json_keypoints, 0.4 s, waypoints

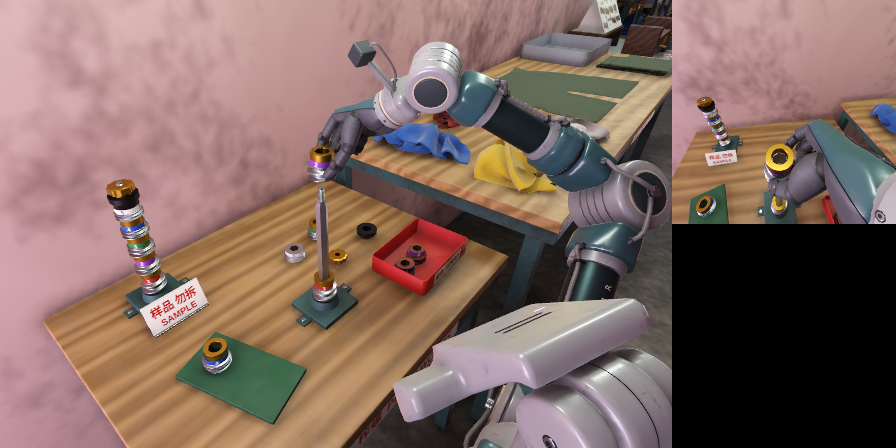R 475 -285 320, 31 47 -82, 84 -55 0, 25, tips 15 18 124, 16 72 125, 6 45 63, -10 43 56, -22 41 51. Camera 96 197 619, 49 -66 -56, -81 -59 -1
{"arm": {"points": [437.2, -341.5, 419.1, 455.8, -272.3, 320.2, 493.8, -297.2, 320.4], "thumb": [15.5, 18.3, 124.5], "index": [16.4, 72.5, 125.5], "middle": [6.3, 45.2, 63.0], "ring": [-9.9, 43.1, 56.1], "little": [-21.9, 41.3, 51.3]}}

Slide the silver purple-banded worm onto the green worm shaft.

{"arm": {"points": [438.1, -340.5, 276.2, 462.7, -275.3, 177.4, 488.1, -291.5, 177.6], "thumb": [19.8, 45.0, 117.8], "index": [19.0, 46.0, 117.3], "middle": [6.3, 44.8, 62.9], "ring": [-10.0, 43.3, 56.0], "little": [-21.6, 41.3, 51.4]}}
